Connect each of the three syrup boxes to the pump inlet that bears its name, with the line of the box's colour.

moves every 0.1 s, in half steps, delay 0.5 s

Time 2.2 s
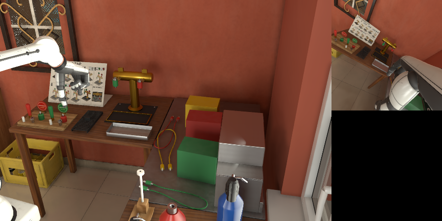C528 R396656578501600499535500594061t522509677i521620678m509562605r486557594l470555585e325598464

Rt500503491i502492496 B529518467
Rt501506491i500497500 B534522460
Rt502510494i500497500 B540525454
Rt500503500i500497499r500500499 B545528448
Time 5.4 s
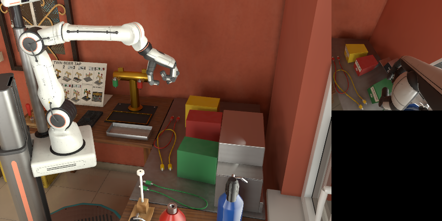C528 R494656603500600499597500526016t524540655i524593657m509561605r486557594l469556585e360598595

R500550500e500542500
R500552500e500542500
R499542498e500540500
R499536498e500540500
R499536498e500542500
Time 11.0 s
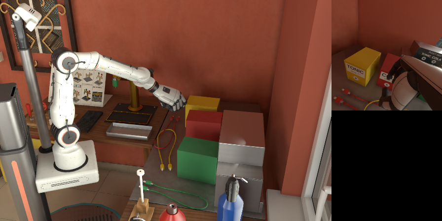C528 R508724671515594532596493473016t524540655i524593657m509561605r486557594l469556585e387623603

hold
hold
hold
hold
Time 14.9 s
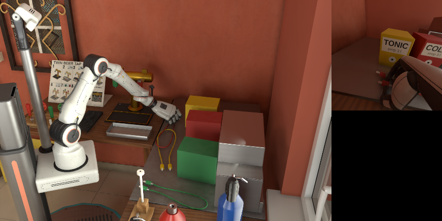C528 R505768715521590539593495463004t525548652i526584654m509562603r486557592l470556583e411643639

R498514498t500504499i501495499m500500496r500501496l500501497
R498516498t499503499i500497499m500500496r500501496l500501497
Rt499502500i500498500m500501497l500501497
Rt499501501m500502500r499502499l500500499
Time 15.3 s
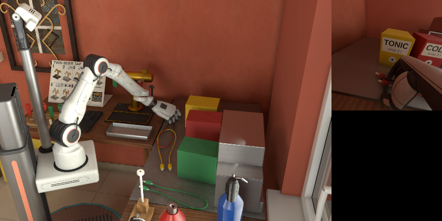C528 R505768715521590539593495463002t525549653i526583655m509562597r486557587l470557578e411643639

Rt499500501i500499501m500501503r499501502l501499502
R498512498t499503500i500497500m500500505r499500504l501498504
R498506498t500513495i502488496m500499505
R498502498t502524489i504478489m500500502r500500501
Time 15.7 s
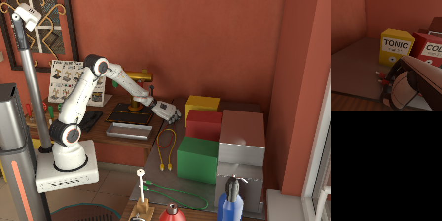C528 R505768715521590539593495463002t526549653i526583655m509562592r486558582l469559574e411643640

R498502498t504530483i506472483m500501498r500501498l500501498
R498502498t504530483m500500496r500501497
Rt504531483i505471482m500500496r500501496l500501497
Rm500501496r500501497l500501498
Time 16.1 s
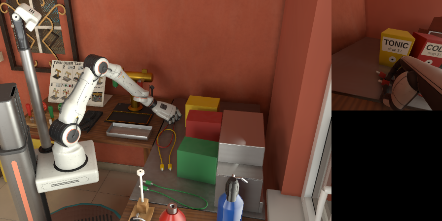C528 R505768715521590539593495463003t526548654i526583655m509563593r486559583l469558575e411643640

Rr500502498l500501498
hold
hold
hold
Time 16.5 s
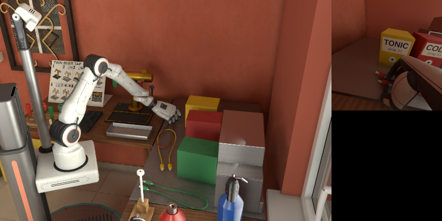C528 R505768715521590539593495463002t525550654i526583656m509563593r486559583l469558575e411643639

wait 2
R499482496
R497462493
R499444484504508503500t504532482i507470481r499500499
R501444470509516506500
R501456454513522506500
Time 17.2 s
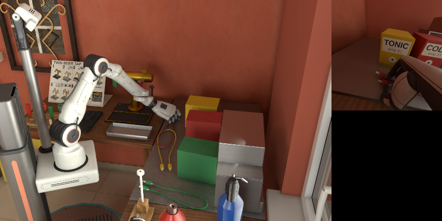C528 R505768715521590539593495463002t525550654i526583656m509564589r486561580l468559573e411643639

R502470439513528508500
R503478434513532508500
R505482434511532508500
R506488438509534508500
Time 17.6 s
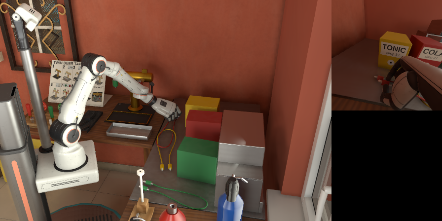C528 R505761714521590539592496461002t525550654i526583656m509564589r486561580l468559573e409640636

R505492444507534509500
R504496448507534509500
R504496450505534507500
R504498452505536507500
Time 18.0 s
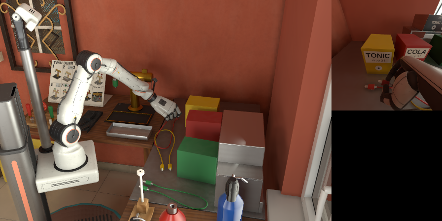C528 R506754704524587543584504445002t525550655i525583657m509564589r485561580l468559572e405635629

R505498458503534507500
R504500460503534507500
R502500460503536507500
R502502464501536506500
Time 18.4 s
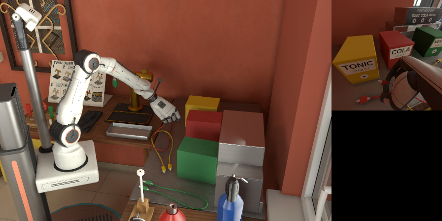C528 R508752690531585542565514425002t525550655i525583657m509564589r485561580l468559572e405633626

R502504466501534506500
R501506468501534504500
R499508469501536504500
R499510471501536506500
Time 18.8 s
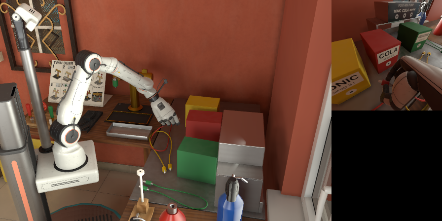C528 R509751682537585537545519413002t525550655i525583657m509564589r485561580l468559572e406633626

R500512474501534506500
R500516476501532504500
R498518477499532504500
R497514481499526504500
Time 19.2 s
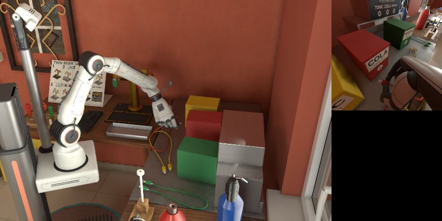C528 R510752673542587528519522404002t525550655i525583657m509564589r485561580l468559572e410636627

R498510486500518502500
R500506490
R499500496500502500500
hold
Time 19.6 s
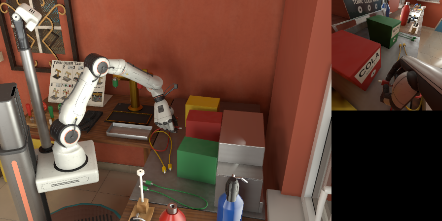C528 R511756666545588516489523403002t525550655i525583657m509564589r485561580l468559572e415640630

hold
hold
hold
R502498498
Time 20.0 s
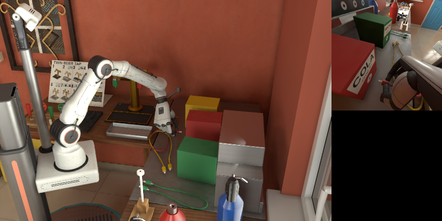C528 R510759663545589509475522406002t525550655i525583657m509564589r485561580l468559572e418643632

R513496496502498500500
R524494492
R530492491500496500500
R529494495500496500500
R523494496500498500500
R515496494
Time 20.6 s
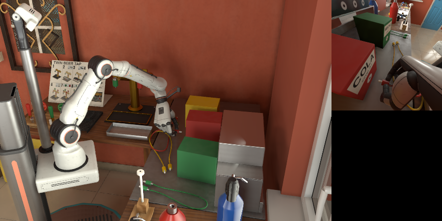C528 R511758663545589509475522406002t525550655i525583657m509564589r485561580l468559572e418643632

R507502493
R503506494
R505500497
R504492499
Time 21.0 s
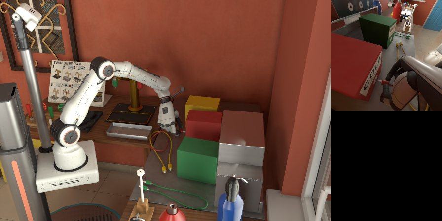C528 R517758662544589510477522405002t525550655i525583657m509564589r485561580l468559572e421645632

R504488499
R506486501
R506494499
R503504496
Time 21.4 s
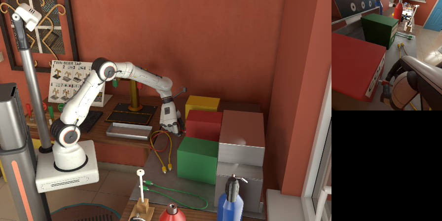C528 R519758662544589510477522405002t524550655i525583657m509564589r485561580l468559572e422646632

hold
hold
hold
hold
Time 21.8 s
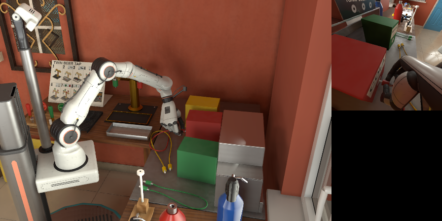C528 R519757662544589510477522405002t524551655i525583657m509564589r485561580l468559572e422645632

hold
R528500492502502502500
R549500488502504502500
R532500491
R509500497500500498500
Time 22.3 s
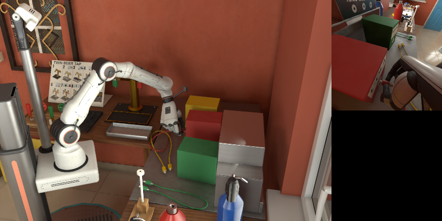C528 R520757661544589510477522405002t524551655i525583657m509564589r485561580l468559572e422646632

R500502498
hold
hold
hold
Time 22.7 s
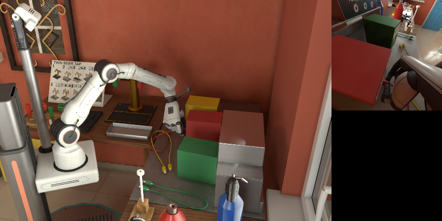C528 R524757661543590509475522406001t522551654i525583657m509564589r485561580l468559572e425648632

hold
hold
hold
R494500499
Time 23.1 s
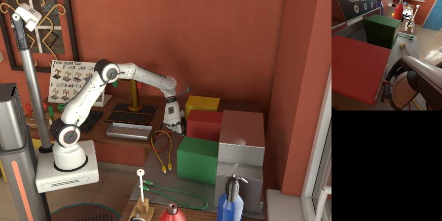C528 R524757661544589509475522406002t523551655i525583657m509564589r485561580l468559572e425648632

R490500498
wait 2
R492500499
R492500499500502500500
hold
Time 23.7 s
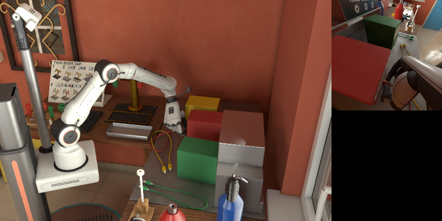C528 R524757661544589510475522406002t523550655i525583657m509564589r485561580l468559572e425648632

R494500499
R500500498
R505500495t503525486i505476485
Rt501509496i502491496
R502500498t500499500i500500501
R500500498t501498500i500501500
